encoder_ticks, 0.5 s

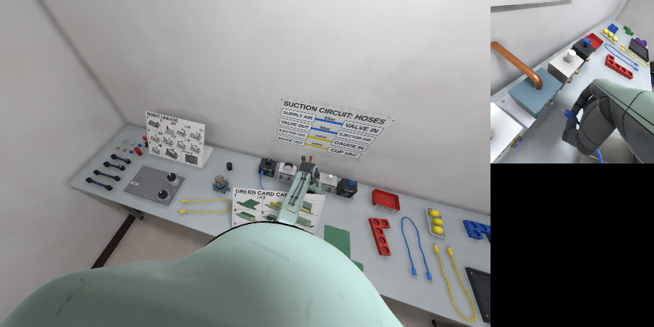R joints 9 21 69 -18 -79 75, 651 -129 84, 6 30 -95, 17 -94 -29, 0, tips 24 42 128, 25 68 130, 8 54 76, -14 52 67. Torso joints 843. Base. Head 20 55. Camera 98 25 993, 54 20 -82, 35 -94 0
2154,2291,2830,1847,1153,2906,0,24,42,128,25,68,130,8,54,76,-14,52,67,843,0,0,2048,2278,2669

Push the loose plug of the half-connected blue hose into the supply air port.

2159,2380,2626,1856,1181,3016,0,25,62,119,30,47,116,8,53,76,-14,52,68,843,0,0,2048,2278,2669
